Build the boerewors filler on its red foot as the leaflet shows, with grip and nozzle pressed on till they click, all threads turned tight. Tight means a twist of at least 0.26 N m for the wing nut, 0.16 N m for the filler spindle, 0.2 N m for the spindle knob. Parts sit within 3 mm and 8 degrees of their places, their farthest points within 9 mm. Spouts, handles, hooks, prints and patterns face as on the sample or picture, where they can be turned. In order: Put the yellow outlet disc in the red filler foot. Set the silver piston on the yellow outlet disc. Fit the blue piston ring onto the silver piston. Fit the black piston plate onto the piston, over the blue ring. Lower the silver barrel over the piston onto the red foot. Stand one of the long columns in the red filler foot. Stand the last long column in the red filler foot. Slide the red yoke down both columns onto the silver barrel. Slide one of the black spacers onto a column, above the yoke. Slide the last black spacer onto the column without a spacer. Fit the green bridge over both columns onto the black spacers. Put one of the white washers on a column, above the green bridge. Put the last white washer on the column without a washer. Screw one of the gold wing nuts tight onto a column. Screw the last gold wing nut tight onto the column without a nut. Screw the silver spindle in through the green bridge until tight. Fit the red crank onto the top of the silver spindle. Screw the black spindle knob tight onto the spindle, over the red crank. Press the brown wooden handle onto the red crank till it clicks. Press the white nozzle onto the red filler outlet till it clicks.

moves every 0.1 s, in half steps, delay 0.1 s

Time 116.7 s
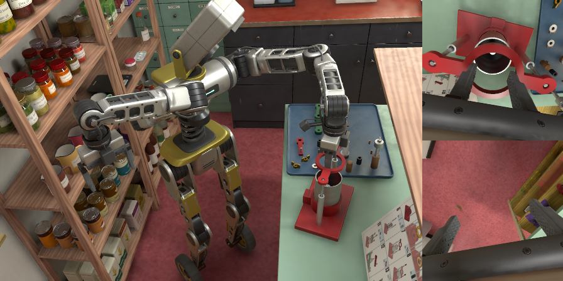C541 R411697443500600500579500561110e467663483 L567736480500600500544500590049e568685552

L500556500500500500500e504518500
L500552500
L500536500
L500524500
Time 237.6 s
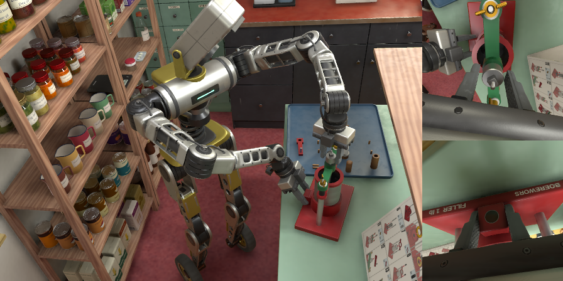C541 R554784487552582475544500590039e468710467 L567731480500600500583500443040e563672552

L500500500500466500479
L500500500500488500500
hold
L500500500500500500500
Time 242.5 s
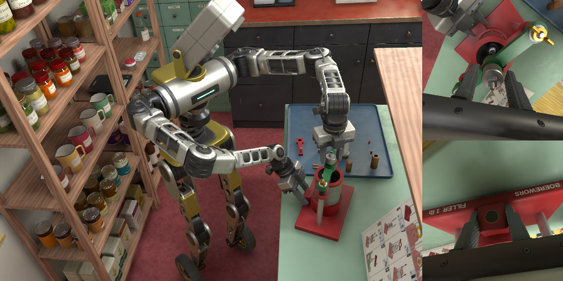C541 R554784487552582475544500590039e468710467 L567733480500600500597500526040e569687552

L500498500500386500500
L500500500500384500500
L500502500500382500500
L500500500500382500500e498490501
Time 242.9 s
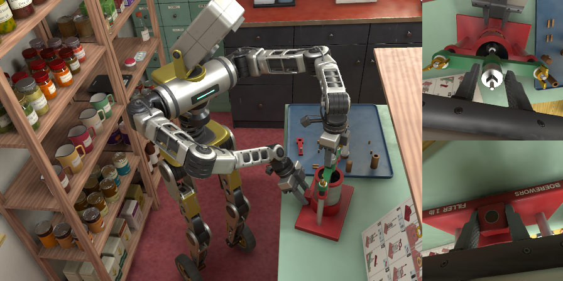C541 R554784487552582475544500590039e468710467 L567733480500600500543500590040e569686552

L500500500500384500500
L500500500499384498500
L499500498500384500500
L500500500500384500500e496488502
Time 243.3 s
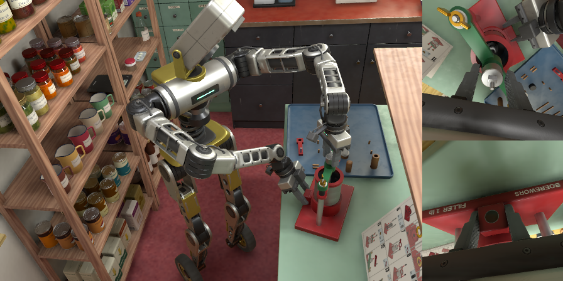C541 R554784487552582475544500590039e468710467 L567733480500600500467500594040e568684552

L500500500500382500500
L500498500500382500500
L500500500500384500500
L500500500499384498500
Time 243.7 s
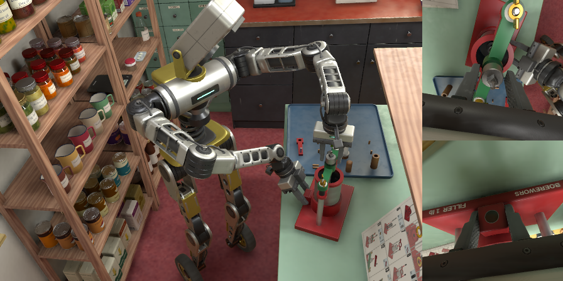C541 R554784487552582475544500590039e468710467 L567732480500600500403500523040e568682552

L500500500500384500500
L500500500500384500500e494484500
L500500500500384500500
L500500500500384500500
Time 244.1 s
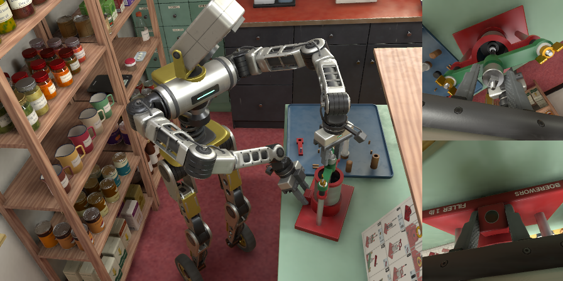C541 R554784487552582475544500590039e468710467 L567733480500600500420500440040e567679552

L500500500500382500500
L500500500500382500500
L500500500500384500500
L500500500500384500500e491482499
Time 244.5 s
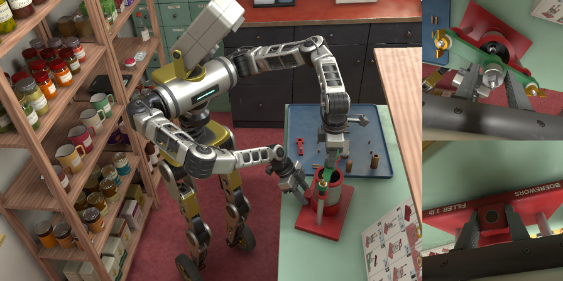C541 R554784487552582475544500590039e468710467 L567733480500600500497500400040e566677553

L500500500500384500500
L500498500500384500500
L500500500500384500500
L500500500500402500500
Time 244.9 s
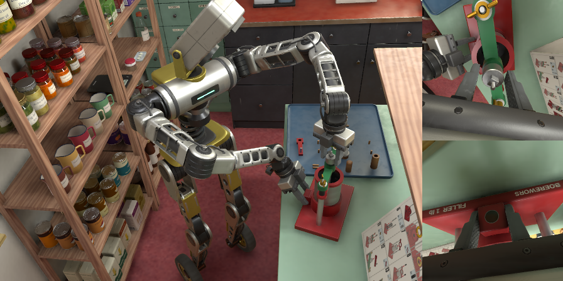C541 R554784487552582475544500590039e468710467 L567732480500600500575500434040e564674552

L500500500500434500500
L500500500500464500479
hold
hold
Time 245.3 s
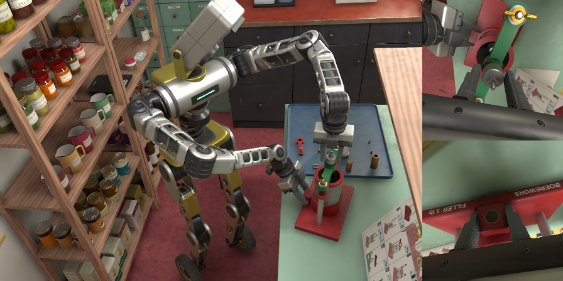C541 R554784487552582475544500590039e468710467 L567732480500600500596500472030e563672552

hold
L500500500501526502500
L500500500501570502500
L500500500500600500500
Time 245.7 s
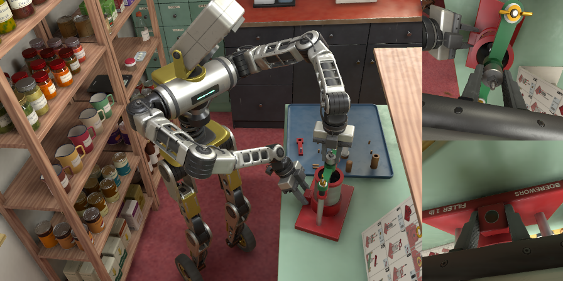C541 R554784487552582475544500590039e468710467 L567732480500600500594500465029e563672552

L500500500500610500500
L500500500500610500500
L498500501500610500500
L498500501500610500500e504506498
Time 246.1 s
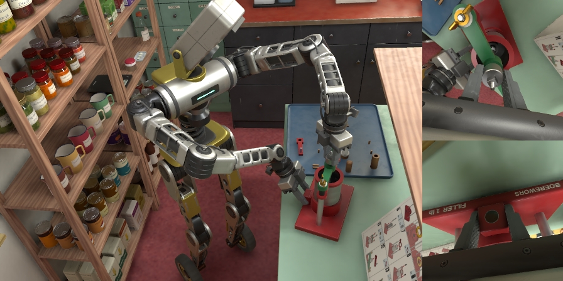C541 R554784487552582475544500590039e468710467 L567733480500600500531500405029e565676553

L498500501500612500500
L498500501500612500500
L498500501500610500500
L498500501500610500500
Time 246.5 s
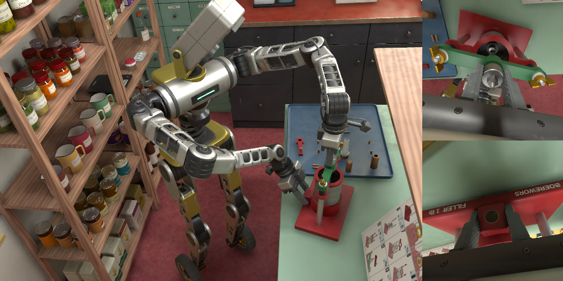C541 R554784487552582475544500590039e468710467 L567733480500600500449500414029e566678553

L499500503500612500500
L499500503500612500500
L499500503500610500500
L499500503500610500500e502504499
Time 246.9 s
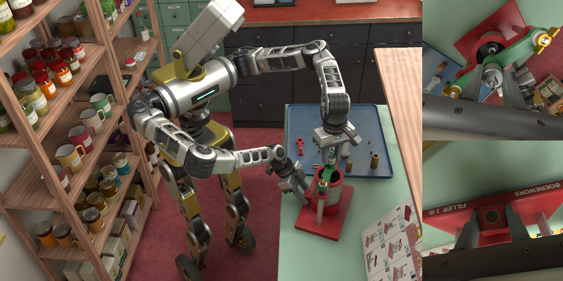C541 R554784487552582475544500590039e468710467 L567733480500600500402500480029e567681552

L501500502500612500500
L501500502500612500500
L501500502500610500500
L501500502500610500500
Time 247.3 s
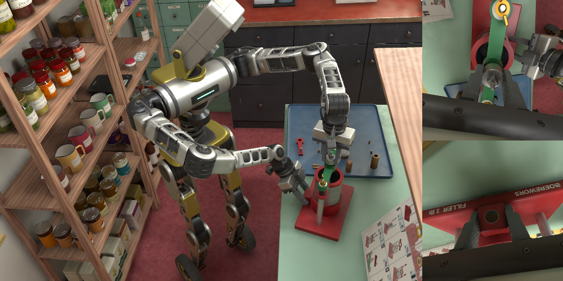C541 R554784487552582475544500590039e468710467 L567733480500600500420500560029e568682552

L501500502500610500500
L501500502500610500500
L501500502500612500500e501502502
L501500502500612500500
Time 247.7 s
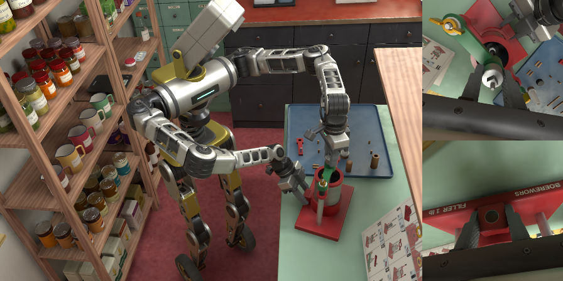C541 R554784487552582475544500590039e468710467 L567733480500600500492500600029e568685552

L501500502500610500500
L500500500500610500500
L500500500500610500500
L500500500500612500500
